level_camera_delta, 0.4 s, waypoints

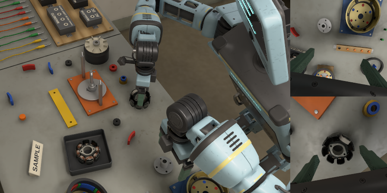R 73 974 838, -1 100 0, 7 0 100, 95. L 147 811 467, -1 100 0, 41 1 -91, 110. Base. Camera 1029, 7 76 64, 100 -9 0

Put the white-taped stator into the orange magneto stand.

R499526499500502500500 L500500500 B500500500
